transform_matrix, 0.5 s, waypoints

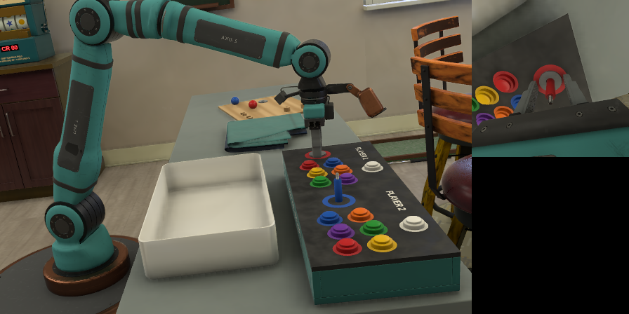R 738 -305 828, -1 0 -100, 34 94 0, 48. Base. Camera 393 -1473 1238, 11 94 -32, 98 -16 -12
matrix: -0.940 0.341 -0.007 0.738 0.341 0.940 0.002 -0.305 0.007 -0.001 -1.000 0.828; gripper: 0.048
base: 0.000 0.000 0.000

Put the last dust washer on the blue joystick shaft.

matrix: -0.940 0.341 -0.005 0.742 0.341 0.940 0.001 -0.247 0.005 -0.001 -1.000 0.903
